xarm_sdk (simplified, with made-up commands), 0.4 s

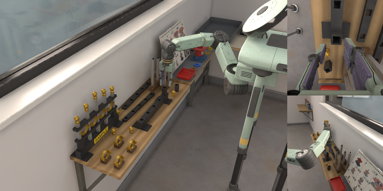R 644 8 129, 1 0 -100, 100 3 1, 39. Base. Camera 5 1522 1096, 39 -74 -55, -88 -47 0
arm.set_servo_cartesian([644.3, 8.3, 129.2, 179.5, -0.1, 91.7])
arm.set_gripper_position(277)
base.move(0.0, 0.0, 0.0)

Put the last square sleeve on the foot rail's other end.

arm.set_servo_cartesian([628.9, -55.3, 120.3, 179.6, -0.1, 106.9])
arm.set_gripper_position(326)
